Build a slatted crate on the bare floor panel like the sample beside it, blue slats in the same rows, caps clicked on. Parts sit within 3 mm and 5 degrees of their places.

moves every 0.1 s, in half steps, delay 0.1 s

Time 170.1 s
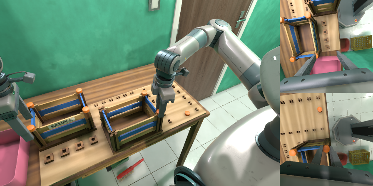C543 R525641369500600500523500403028e586572428 L405621333500600500547500412090e410574250

hold
R503512500500500500515
R503502500
R503498500
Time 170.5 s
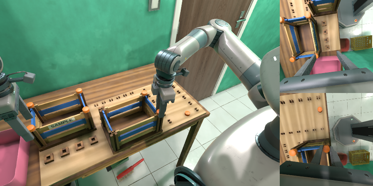C543 R525641369500600500523500403043e586572428 L405622333500600500547500412090e410574250

R504490499
R506470500
R508450500
R515440508500502500500e521458497
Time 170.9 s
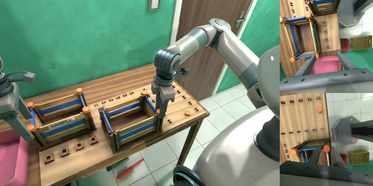C543 R525639369500600500523500403043e586572428 L405621333500600500547500412090e410574250

R529446517500504500500
R550478530500508500500
R568512544500512500500
R584548553500514500500
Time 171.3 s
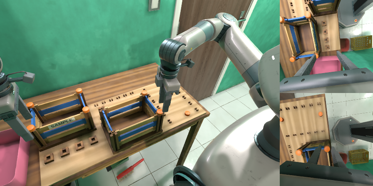C543 R530632372500600500521500402043e591566428 L405621333500600500547500412090e410574250

R591568560500516500500
R597580560500516500500
R598586562501516499500
R598586562501516499500e630564511
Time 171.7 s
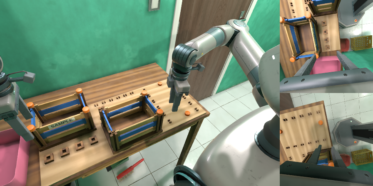C543 R543642381499600500512500401043e608574432 L405621333500600500547500412090e410574250

R598588562501516499500
R597586560500516500500
R594584560500516500500
R583574551500514500500
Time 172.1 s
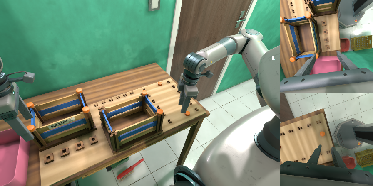C543 R558656390500600500504500400043e629584433 L405621333500600500547500412090e410574250

R568562541500512500500
R546542526
R526526517
R512512508501502499500
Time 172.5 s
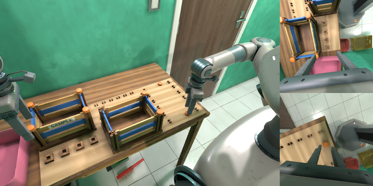C543 R568665396500600500498500400043e646592430 L405621333500600500547500412090e410574250

hold
hold
hold
R503514500
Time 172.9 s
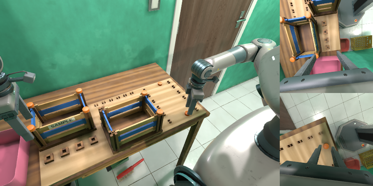C543 R569667397500600500497500400043e647593429 L405621333500600500547500412090e410574250

R503530500
R504542502e500518500
R503546503
R501534501
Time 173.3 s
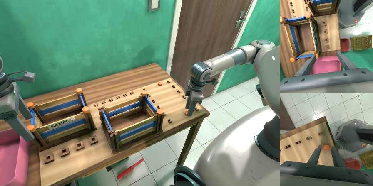C543 R569671397501600500497500400043e647595429 L405621333500600500547500412090e410574250

R501522499
hold
hold
hold
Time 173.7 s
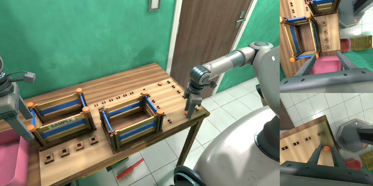C543 R569675397500600500497500400043e647597429 L405621333500600500547500412090e410574250

R501498499500500500460
R501498499500500500460
R501498499500500500460
R501500499500500500490
R501498499501500501490
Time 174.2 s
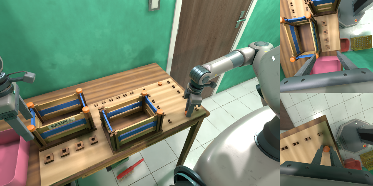C543 R569675397500600500497500400027e647597429 L405621333500600500547500412090e410574250

R500496500501500501490
R496488496
R483470488500500500500
R465448477
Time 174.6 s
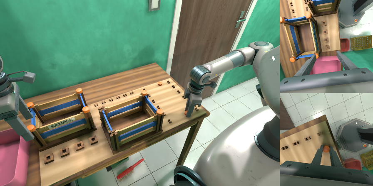C543 R569674397500600501497501400027e647597429 L405621333500600500547500412090e410574250

R443424462
R425406452
R413394444e375432518
R408388438e364420509
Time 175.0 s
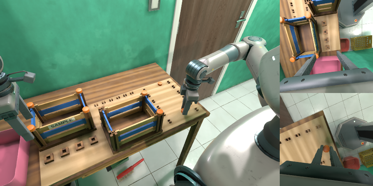C543 R560663392500600501497501400027e636592432 L405621333500600500547500412090e410574250

R406388437e364416500
R405388435e366416491
R402394435e369418482
R398404434
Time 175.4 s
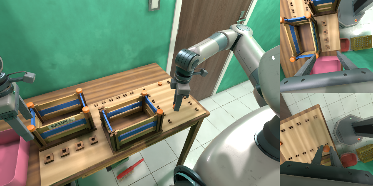C543 R545646383500600501497501400027e615579433 L405622333500600500547500412090e410574250

R391424429
R385446423
R379468419
R372484417
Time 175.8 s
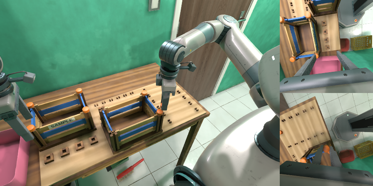C543 R527634373501600501497501400027e593568429 L405621333500600500547500412090e410574250

R369494414
R368498413e357490428
R368500413
R368500413
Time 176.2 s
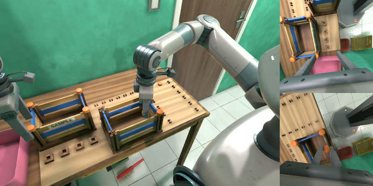C543 R506633360501600500497500400027e569566420 L405622333500600500547500412090e410574250

R370502416
R374504420
R392510431
R414516446
